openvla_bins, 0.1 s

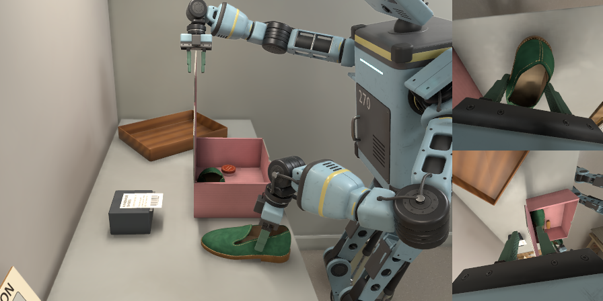R -107 -292 1457, -1 100 4, 100 1 6, 36. L 94 227 1065, -25 85 47, -21 42 -88, 71. Base. Camera 713, 4 -90 -43

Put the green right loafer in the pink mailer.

128 128 128 128 128 128 84 129 114 122 128 128 128 136 128 128 128
